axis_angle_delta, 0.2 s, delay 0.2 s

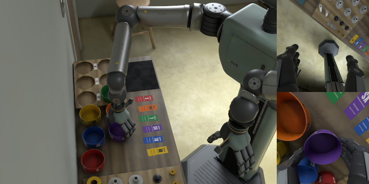R 519 -313 864, 1 0 -100, -29 96 0, 94, tips 0 -56 146, 23 52 147, 0 55 147, -23 52 147. L 448 186 1183, 0 0 -100, 0 -100 0, 126, tips 0 76 145, 23 -74 147, 0 -74 147, -23 -74 147. Base. Camera 1073 473 2172, -43 -51 -74, -76 65 0

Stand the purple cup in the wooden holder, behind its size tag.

right position: 0.0 -0.5 5.2; rotation: 0.84 0.53 0.13 0.1; gripper: 7.7; thumb: 0.0 1.1 0.0; index: 0.0 -0.7 0.0; middle: 0.0 -1.2 0.0; ring: 0.0 -0.7 0.0
left position: 0.0 0.0 0.0; rotation: -0.73 0.68 0.00 0.1
base: 0.0 0.0 0.0
